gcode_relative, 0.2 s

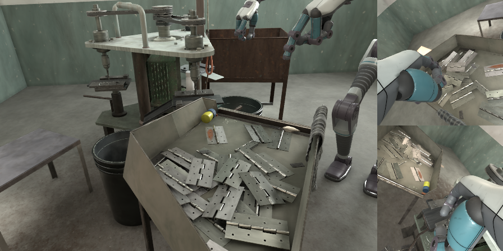R 499 -486 811, 4 -1 -100, 100 1 4, 12, tips 24 35 133, 26 79 135, 8 54 93. L 829 -65 867, 0 0 -100, -94 34 0, 0, tips 44 -95 117, 40 -136 149, 7 -50 80. Camera 1544 179 1020, -63 -63 -45, -69 72 -4

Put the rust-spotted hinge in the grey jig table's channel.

T1 G91 G1 X11.5 Y0.9 Z-6.0 A-0.3 B-1.2 C0.0 S9.5
T1 M100 (thumb) -0.4 1.7 0.0
T1 M100 (index) -0.4 2.0 0.0
T2 G91 G1 X0.0 Y0.1 Z0.0
